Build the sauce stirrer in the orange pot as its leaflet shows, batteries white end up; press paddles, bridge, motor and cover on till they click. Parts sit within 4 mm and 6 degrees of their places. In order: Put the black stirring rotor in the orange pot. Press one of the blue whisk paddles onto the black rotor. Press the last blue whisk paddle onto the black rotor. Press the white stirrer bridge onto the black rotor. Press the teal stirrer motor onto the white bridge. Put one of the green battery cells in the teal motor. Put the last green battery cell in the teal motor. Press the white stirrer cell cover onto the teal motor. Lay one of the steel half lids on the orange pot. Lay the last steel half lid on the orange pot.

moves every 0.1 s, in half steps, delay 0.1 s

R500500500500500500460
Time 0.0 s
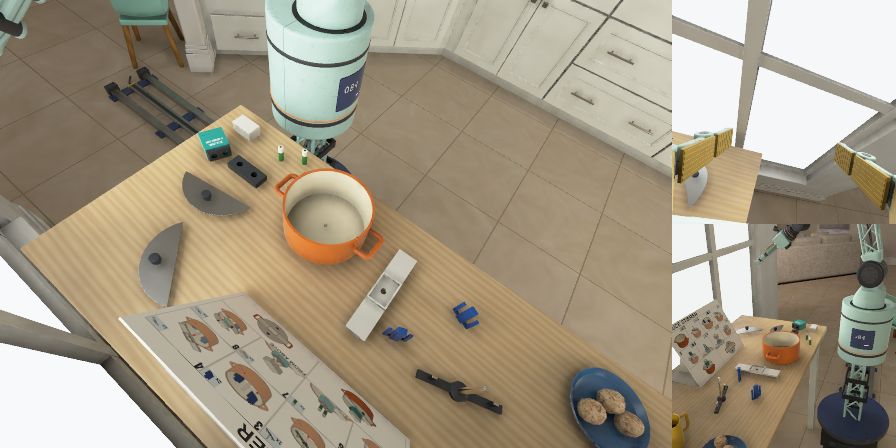C559 R382562357442561447422477559176e476411446

R507502496500498500460
R516506491502496499460
R536512482504494499460
R558520471505490496460
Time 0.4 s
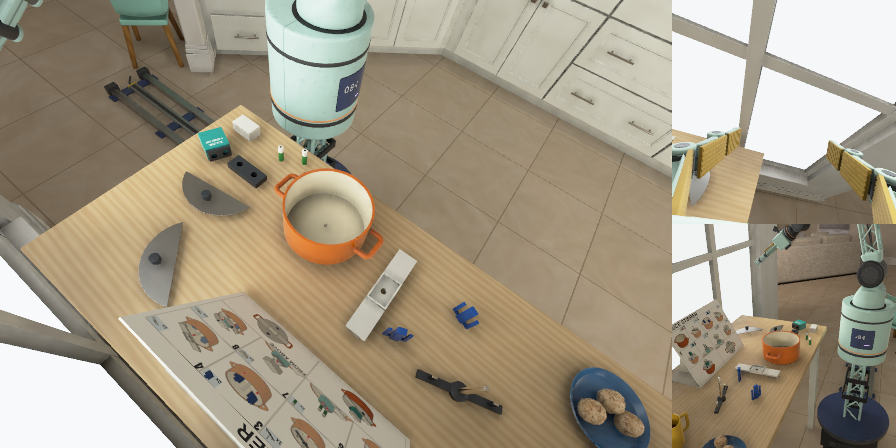C559 R384563356443562446421477557148e476411446

R577526460509484495460
R586532455513480496460
R593532450515478495460
R595532450516474497460
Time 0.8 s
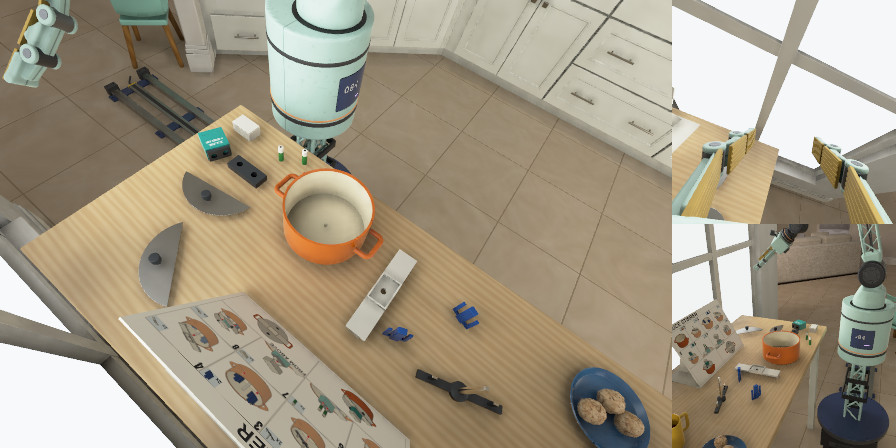C559 R401569347449567446415474546102e479411442

R594532448518472498460
R594534448518470498465
R596532447518470498500
R597530449516468499500
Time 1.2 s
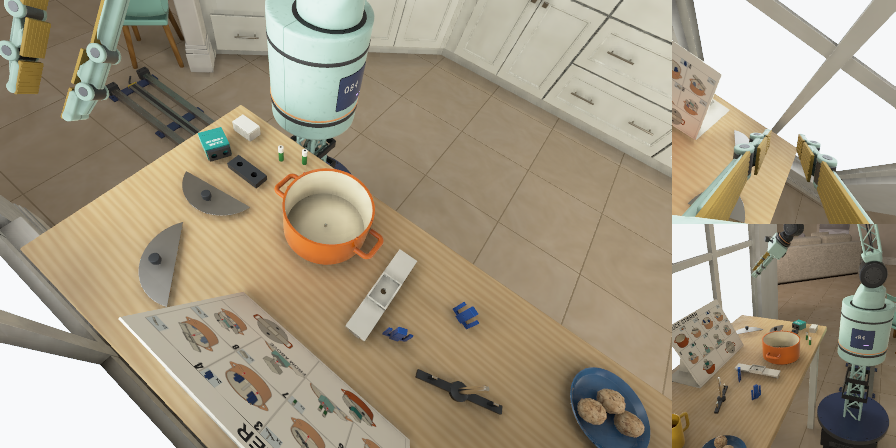C559 R423577336460575447408468524045e484412434

R598530447516468497500
R596530445516468497500
R591528449514470498500
R584524454510472499500
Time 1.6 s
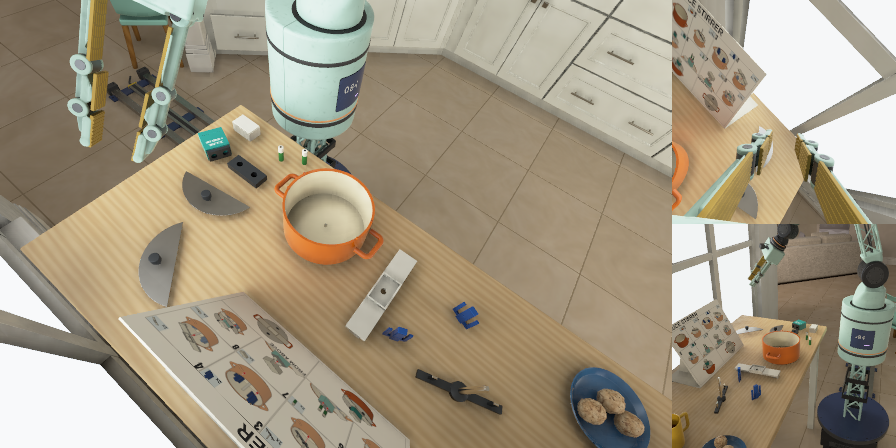C559 R440583327469580449406465503045e487414428

R565516462508478499500
R546508472504484499500
R527500485501490497500
hold
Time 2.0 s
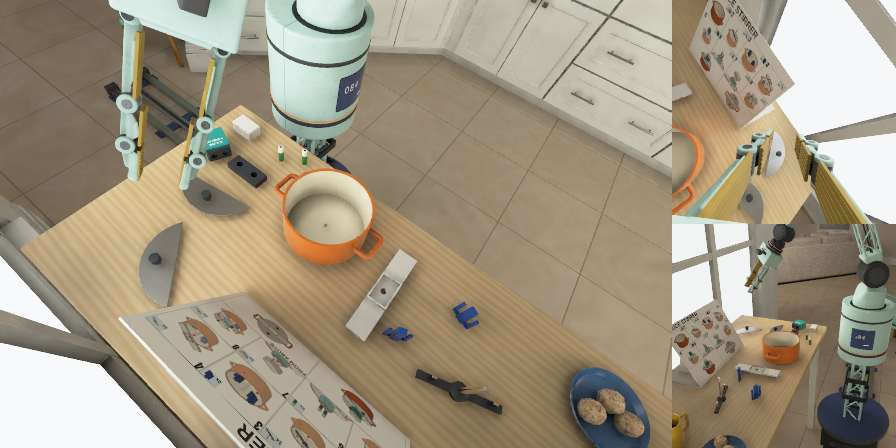C559 R452588321474583450407464489045e490416421

R503496495
hold
hold
hold
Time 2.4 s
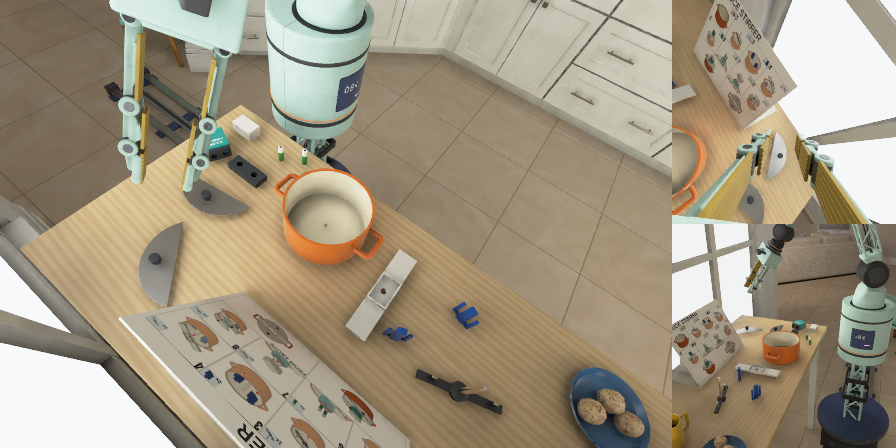C559 R453587320476583450407465488045e490416421

hold
R500500500501500497500
R500502500504500492500
R499504498506500487500
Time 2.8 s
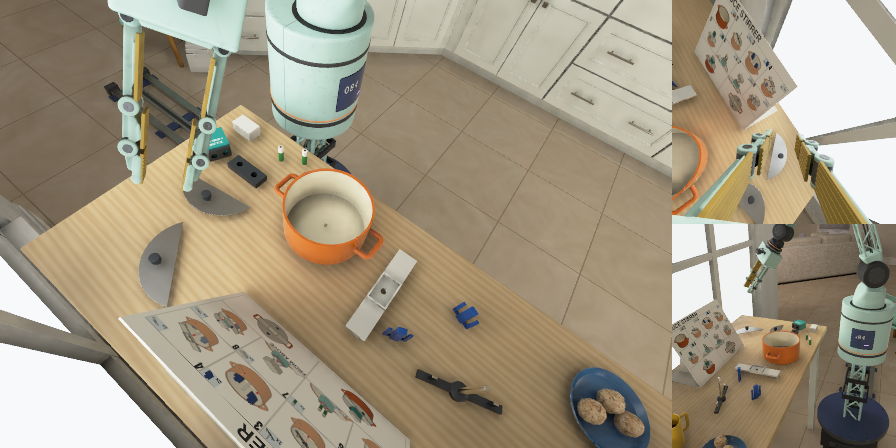C559 R453587320477584450407467488045e490416421

R499504498508500485500
R500502500509500482500
R503498501510500480500
R502494499509500482500
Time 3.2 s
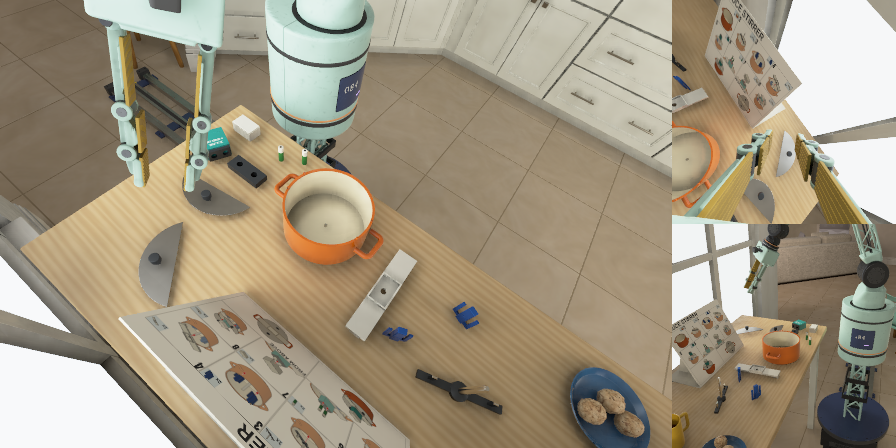C559 R453588320486589456403478486045e487416421

R502494499506500487500
R500496500504500492500
hold
hold
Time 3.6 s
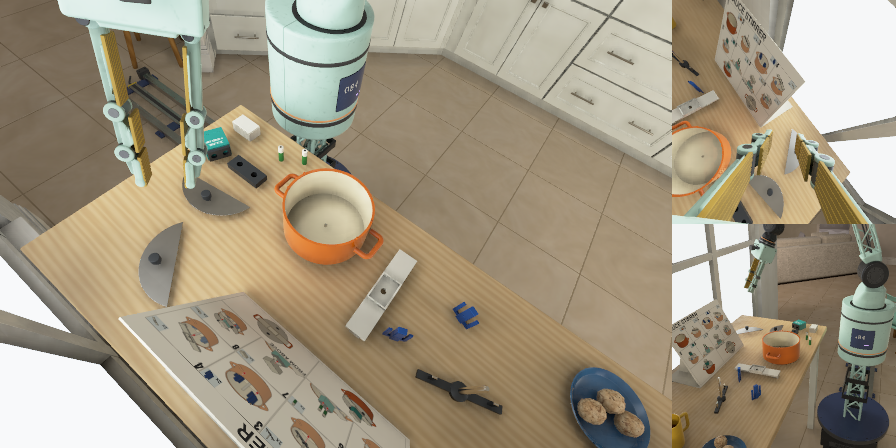C559 R453587321493591460402487486045e485416421

hold
R511504494500496500500
R525508487500492500500
R546516474500486500500
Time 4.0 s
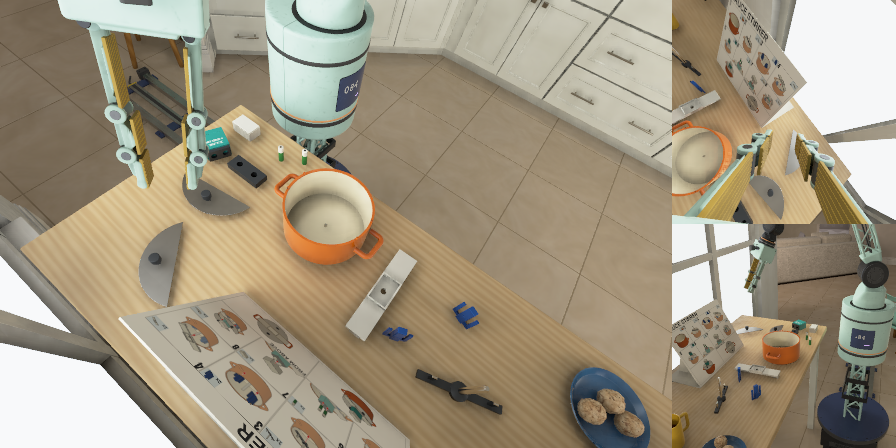C559 R455588319495591460402487483045e485417420

R565522466502480499500
R581528457503474497500
R590530454504472492500
R593530450503470489500
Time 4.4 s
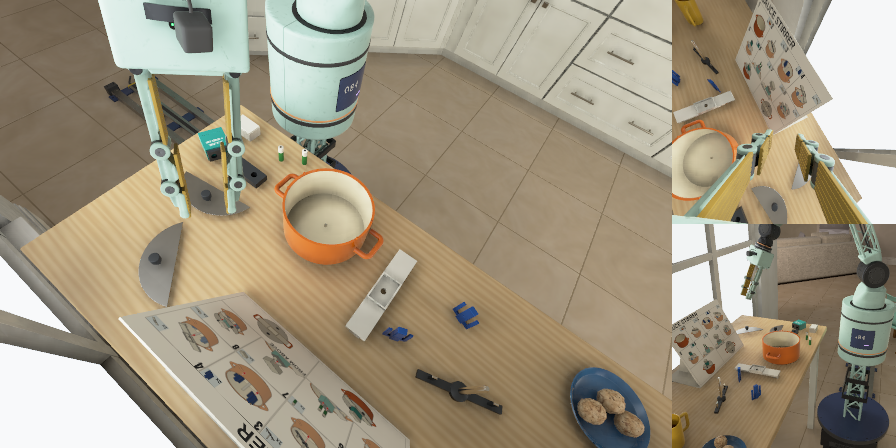C559 R469593313501592461406488469045e487419413

R595528450502468487500
R595528450499470485500
R595530450497470484500
R595530450497470484500
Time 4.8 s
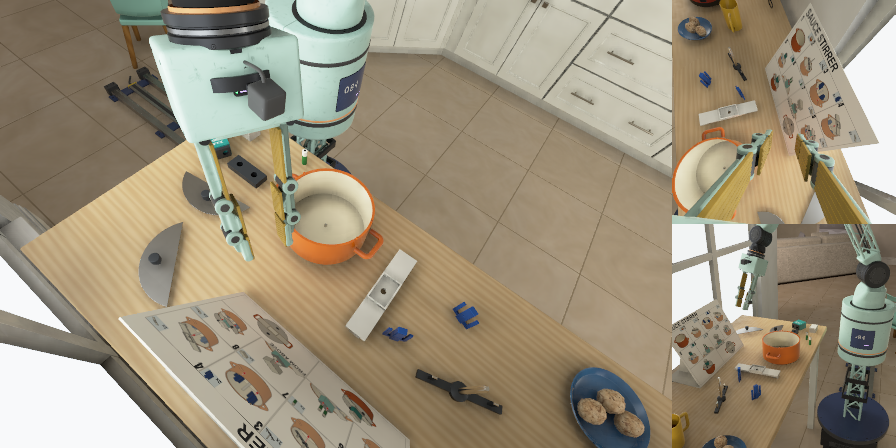C559 R489600302515593465414495450045e490425401

R593530450496470482500
R595530450494472481500
R593532450492472482500
R593532450490472482500
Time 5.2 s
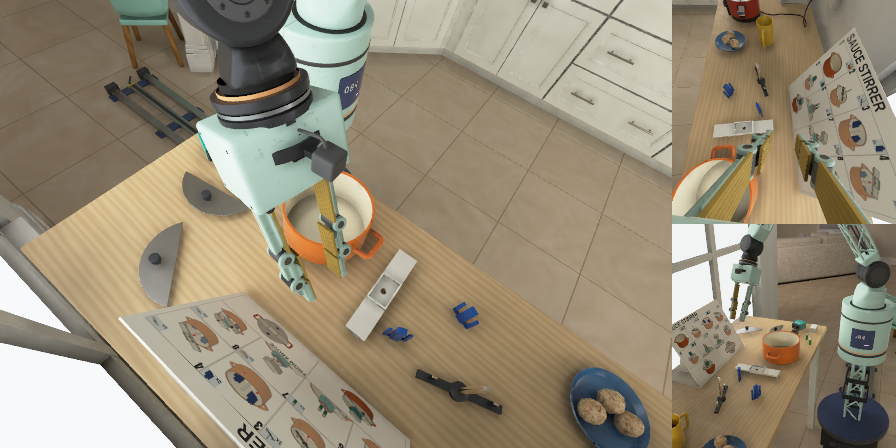C559 R511608291532590469428502431045e493435383

R593532450488474483500
R593532450487476481500
R593532450486476482500
R591534451486478482500
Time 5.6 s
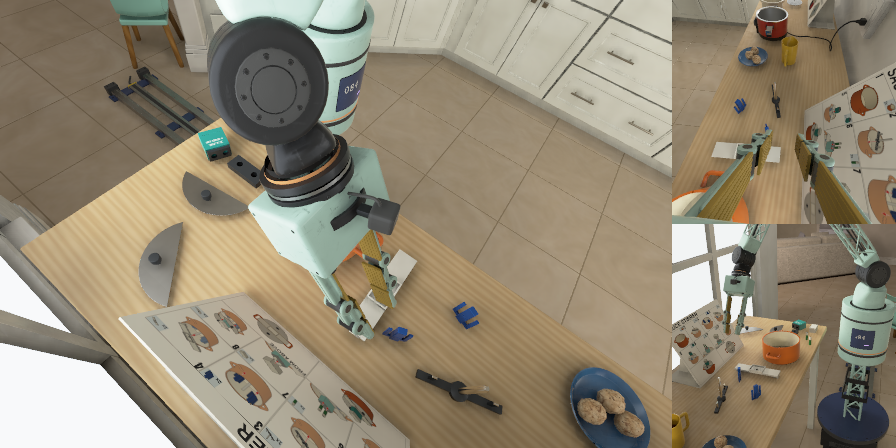C559 R528614282544585471440504420045e496442373

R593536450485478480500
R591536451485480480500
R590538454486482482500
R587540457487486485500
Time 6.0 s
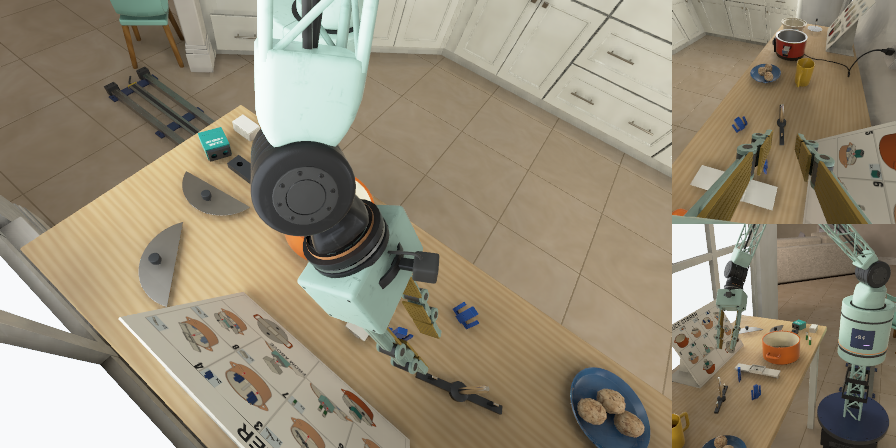C559 R548622272558577473454503411045e501455359

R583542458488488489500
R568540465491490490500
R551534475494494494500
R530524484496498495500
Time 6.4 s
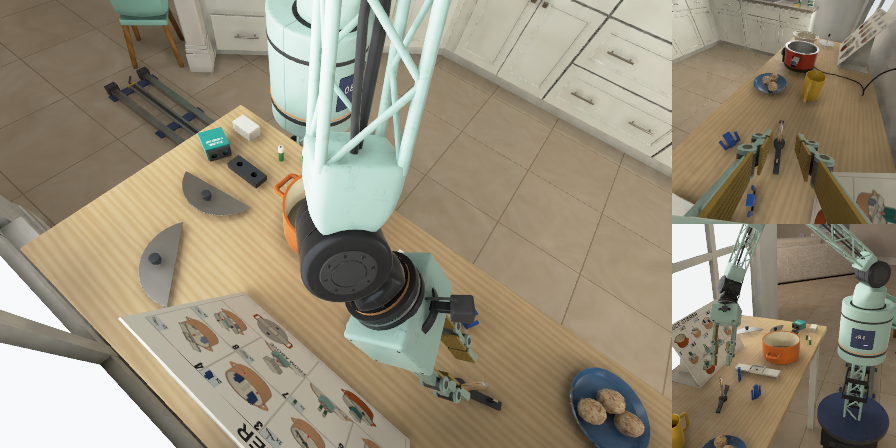C559 R564631265565572475463501407045e508468348

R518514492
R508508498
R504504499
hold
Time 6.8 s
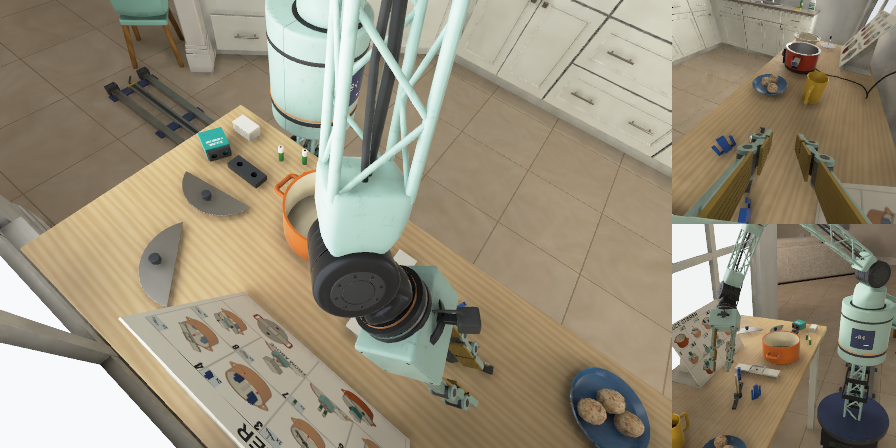C559 R568634263566571474463500407045e510472345

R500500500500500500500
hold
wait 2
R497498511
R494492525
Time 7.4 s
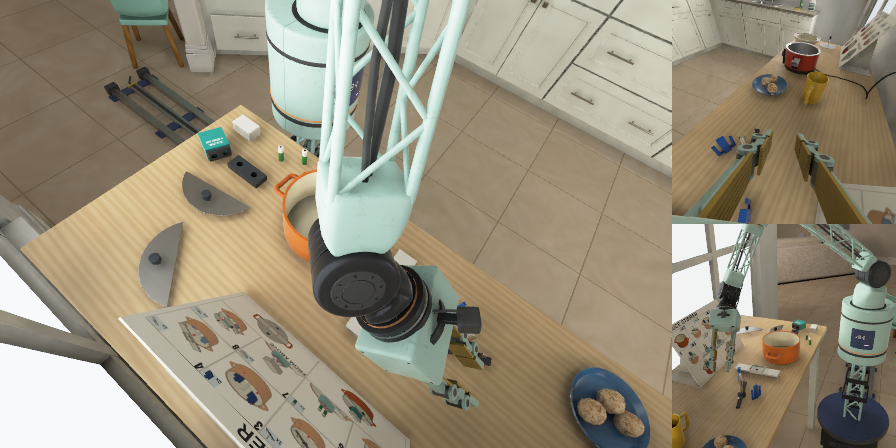C559 R568634263566571474463500407045e510472344

R487484549
R483482569
R484482579
R489488575
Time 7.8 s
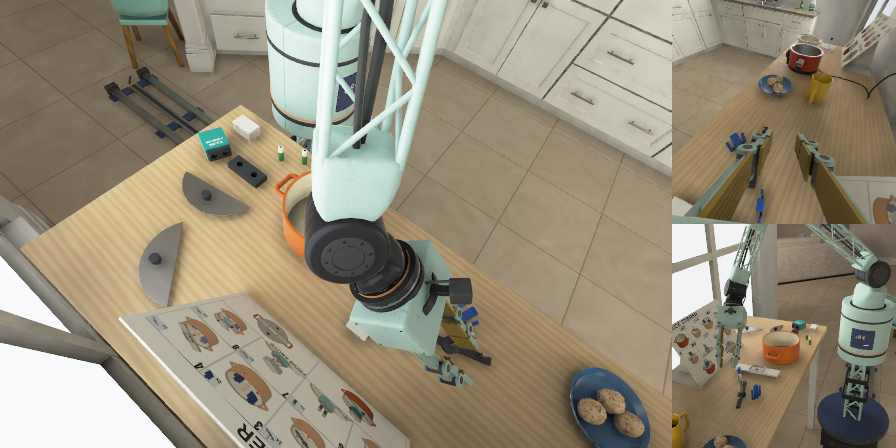C559 R565631272566570473463500407045e509467349

R503504554
R519520532
R523526511
R515518501
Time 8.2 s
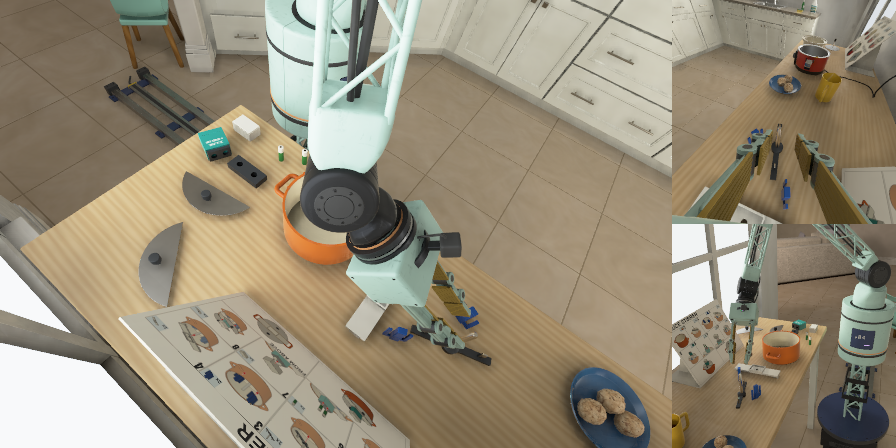C559 R565631284566570473462499407045e509463352

R508508498
hold
hold
R500500500
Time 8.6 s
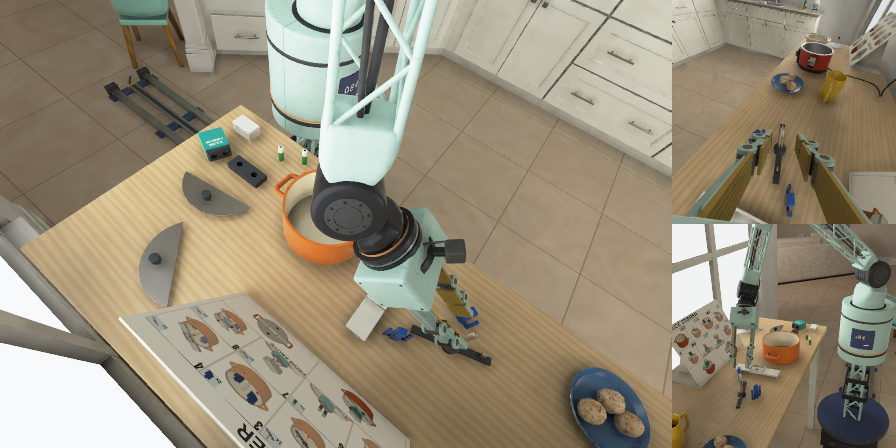C559 R568634284566571474463500407045e511465350

hold
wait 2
R508506499
R516514497
R529526493
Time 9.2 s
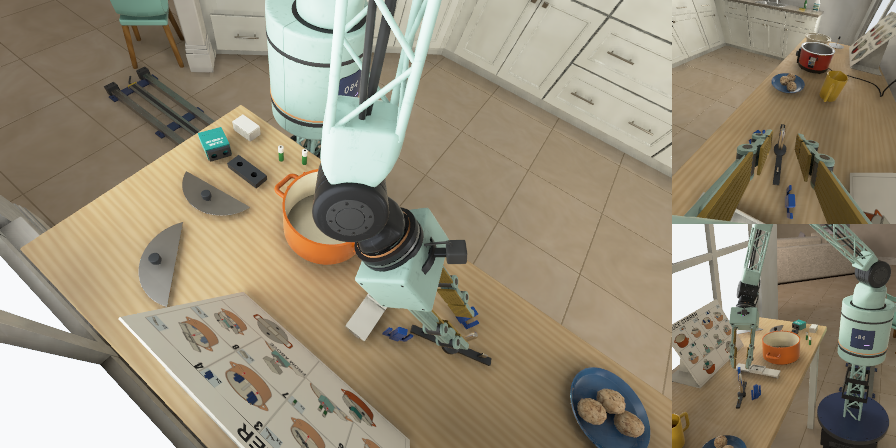C559 R569635284566571474463500407045e511465350

R535534491498500501500
R534536489
R529530491
R518520492
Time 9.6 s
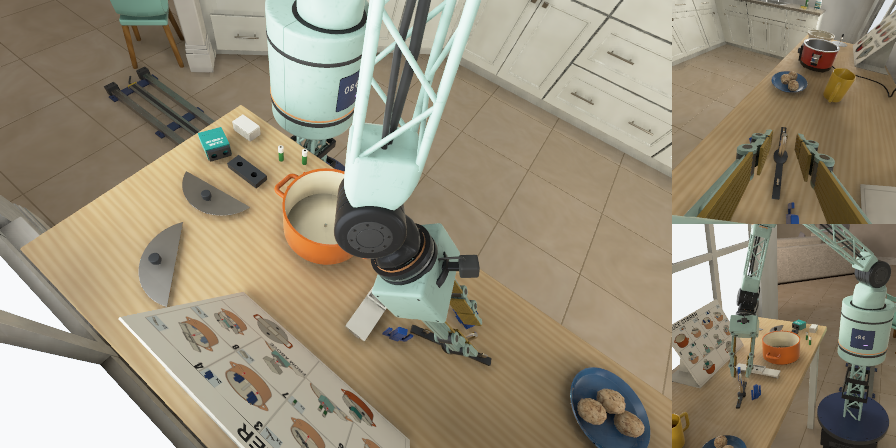C559 R576641282566571474464500407045e516471346

R511512496
R504504499
hold
hold
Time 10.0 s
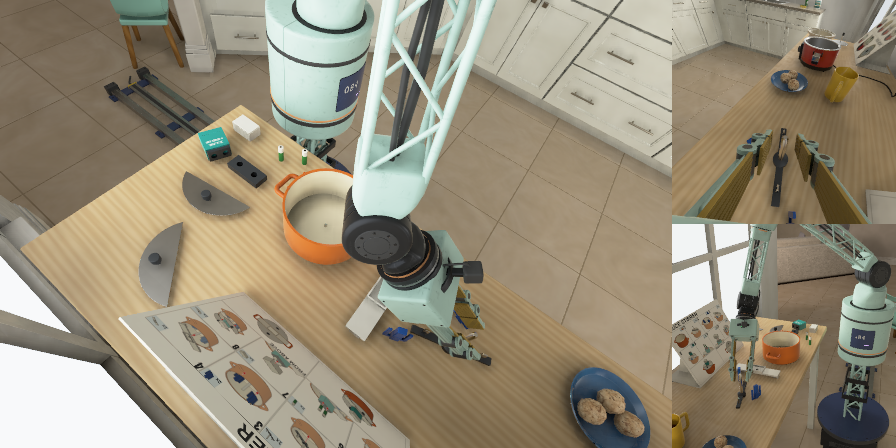C559 R578644281566571474464500407045e518473344

R500500500500500500460
R500500500500500500460
R500500500500500500460
R500500500500500500468
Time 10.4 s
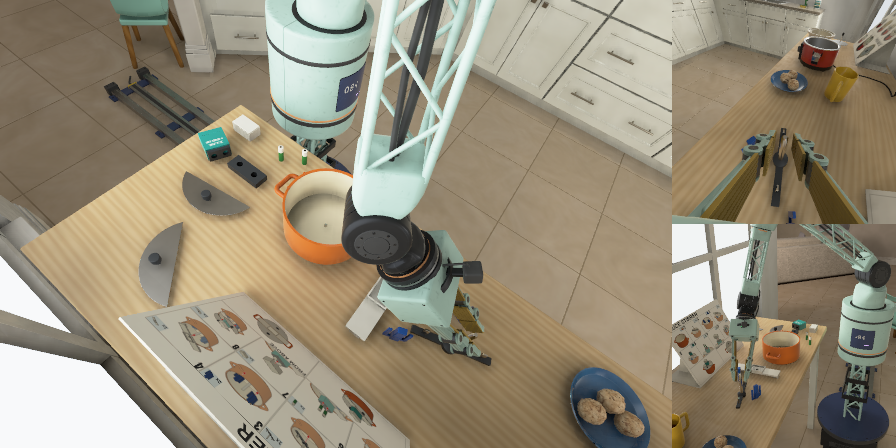C559 R578644281566571474463500407025e518473344

hold
hold
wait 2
R500486500
R500470500
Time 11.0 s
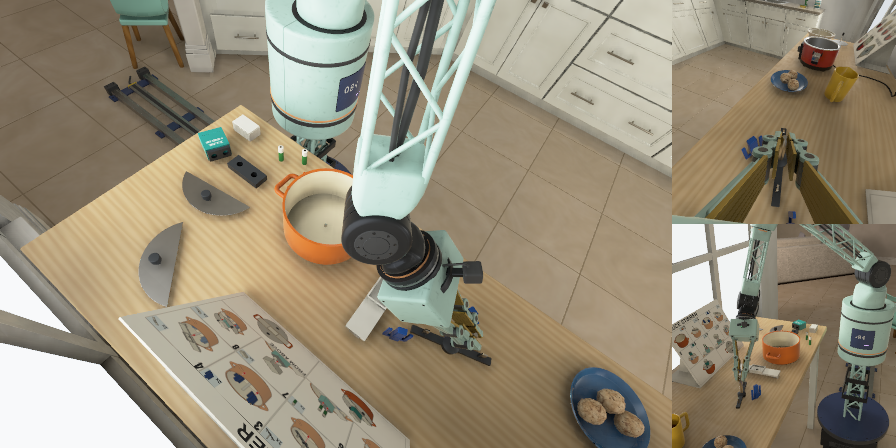C559 R578644281566571474463500407011e518473344

R500440500
R500416500
R501396502
R501388502
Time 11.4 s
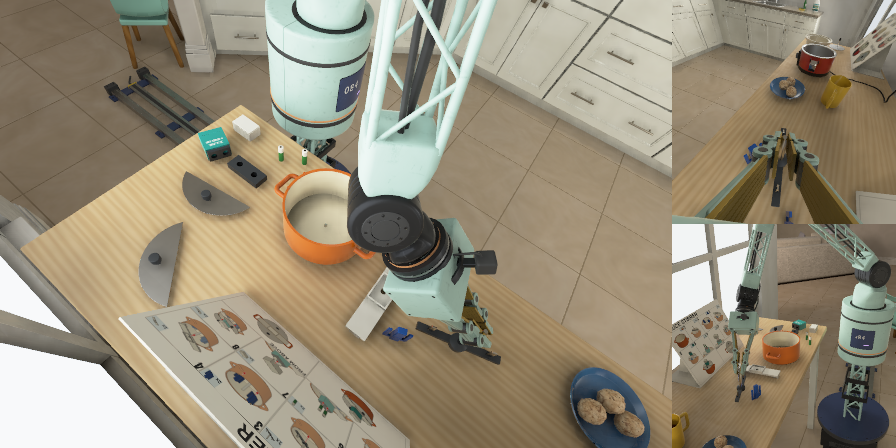C559 R578633281566571473463499407011e518465351

R500396500
R500412500
R502438499
R502462499
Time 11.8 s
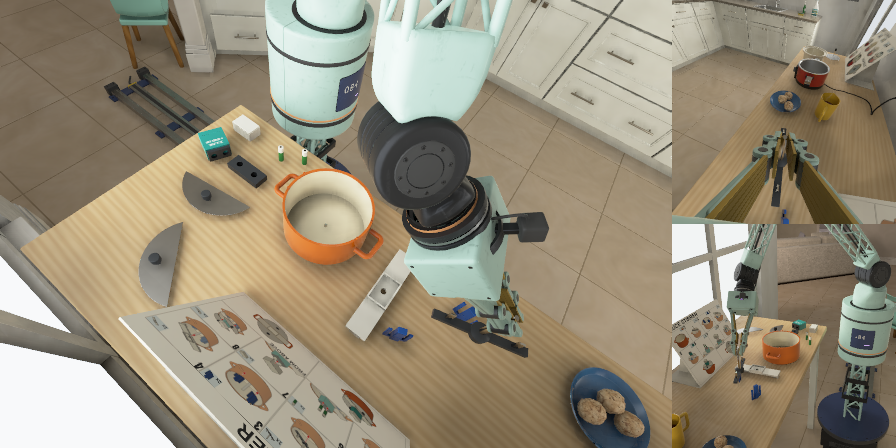C559 R578611281565571474463499407011e517450365

R499482498
hold
hold
hold
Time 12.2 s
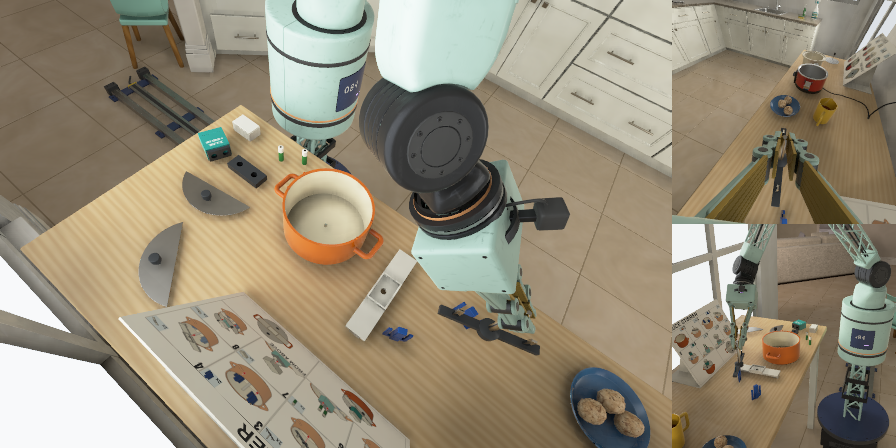C559 R578606281566571474463500407011e516447368

hold
B494500500
B482500500
B469500500
